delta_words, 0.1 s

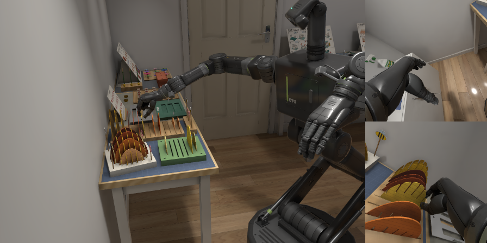R -224 547 1360, -41 91 -2, -91 -41 -5, 3, tips 15 34 125, 16 60 126, 6 44 75, -10 40 66, -21 39 59. L 341 399 711, 0 100 0, 87 0 49, 96, tips 15 12 123, 21 -106 124, 4 -106 125, -13 -107 122, -28 -104 102. Base. Camera 629, -2 40 92, 100 5 0

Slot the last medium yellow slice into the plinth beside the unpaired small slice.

R right 1 up 7 near 8 open 1t500500500i500499500m500500500r500500500l500501499 L right 0 B500500500
